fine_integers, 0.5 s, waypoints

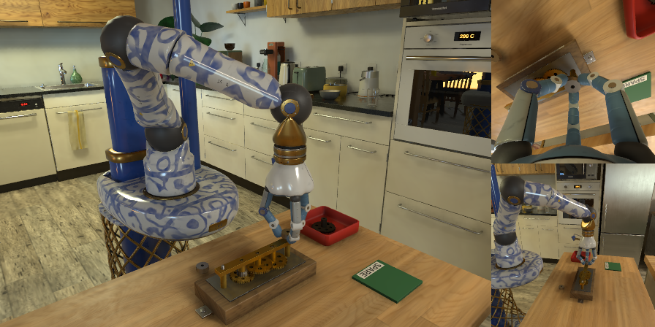R 501 10 935, 0 0 -100, 87 49 -1, 20, tips 0 -18 147, 16 8 147, -15 10 146. Base. Camera 932 -462 1288, -72 62 -31, 65 76 -2
50141,1046,93525,-15846,-27095,76,1977,0,-1798,14654,1579,826,14655,-1487,991,14588,0,0,0

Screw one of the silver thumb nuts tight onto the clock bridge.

50163,1043,93607,-28163,-13804,86,516,0,-909,14264,420,254,14096,-564,315,14063,1,5,1
